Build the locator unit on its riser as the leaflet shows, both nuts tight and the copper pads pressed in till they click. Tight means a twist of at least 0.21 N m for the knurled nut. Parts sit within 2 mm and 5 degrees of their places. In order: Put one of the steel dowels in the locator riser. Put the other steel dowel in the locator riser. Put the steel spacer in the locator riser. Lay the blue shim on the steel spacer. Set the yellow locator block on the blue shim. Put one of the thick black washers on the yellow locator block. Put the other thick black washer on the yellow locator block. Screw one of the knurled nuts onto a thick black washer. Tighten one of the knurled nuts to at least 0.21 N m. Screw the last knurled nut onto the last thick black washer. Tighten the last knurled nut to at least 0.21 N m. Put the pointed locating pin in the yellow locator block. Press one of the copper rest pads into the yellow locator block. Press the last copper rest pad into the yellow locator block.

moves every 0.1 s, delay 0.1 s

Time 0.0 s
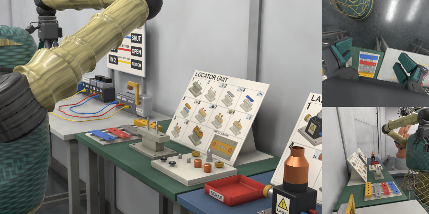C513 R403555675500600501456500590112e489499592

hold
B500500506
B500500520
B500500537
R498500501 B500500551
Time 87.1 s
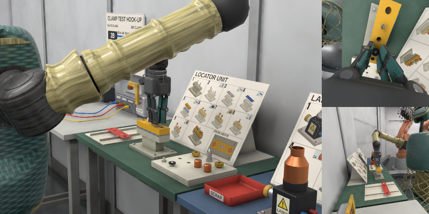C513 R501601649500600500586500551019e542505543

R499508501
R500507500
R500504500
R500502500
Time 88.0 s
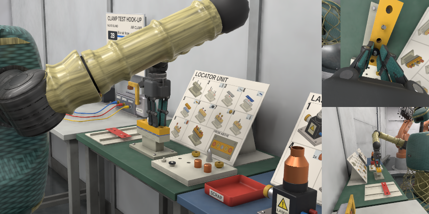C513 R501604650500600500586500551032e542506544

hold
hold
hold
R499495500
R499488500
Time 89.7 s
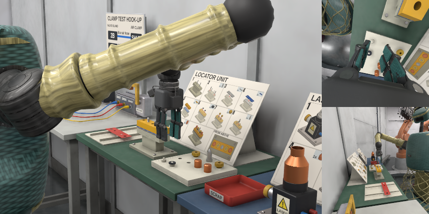C513 R511607608500600501586500551037e548511499

R504510483
R502507490
R501503496
hold
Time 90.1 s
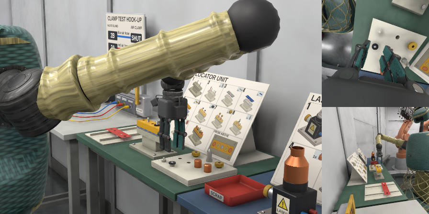C513 R513611601500600500586500551037e548513493

hold
hold
hold
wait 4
R500504500
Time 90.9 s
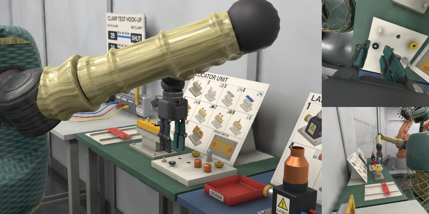C513 R513611601500600500586500551037e548513494

R500509500
R499516500
R499521500
R500519500
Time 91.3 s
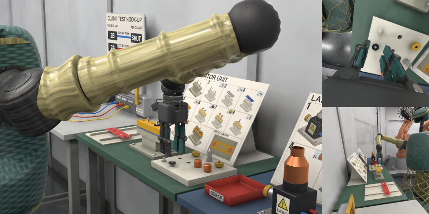C513 R513617601500600500586500551037e549516496

R500514500
R499509501
R499505501
hold
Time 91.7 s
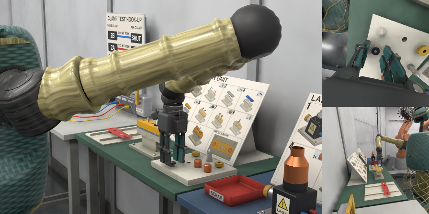C513 R513622601500600500586500551037e550517497

hold
R500499500500500500474
R500500500
R500500500
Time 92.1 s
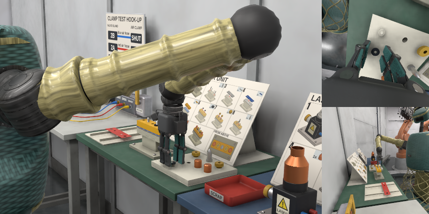C513 R513623601500600500586500551025e550517497

hold
hold
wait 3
R500493500
R499486501e499497494
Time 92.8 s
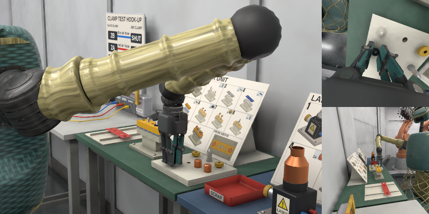C513 R513622601500600500586500551019e550517497

R498476503
R497470508
R493467521
R489468534
